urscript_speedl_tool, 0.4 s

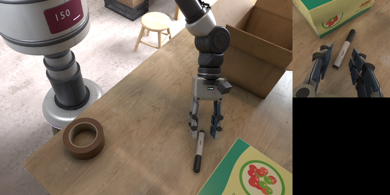R 195 589 336, 0 76 -65, -100 1 1, 48. Camera 643, 3 79 61, 100 -4 0

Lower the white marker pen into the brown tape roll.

speedl(in_tool([-0.021, 0.003, 0.044, 0.02, 0.02, 0.02]), a=5)
rq_move(174)
